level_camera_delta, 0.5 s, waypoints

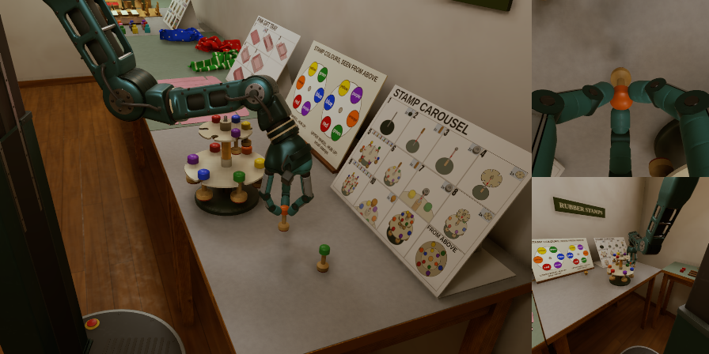R 52 507 773, -1 100 0, -83 -1 55, 15, tips 0 -15 152, 15 8 152, -13 8 152. Base. Camera 1451, 1 49 87, 100 -2 0

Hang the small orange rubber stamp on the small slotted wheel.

R420414536500490500486t500507497i491494495m510494495 B500500500
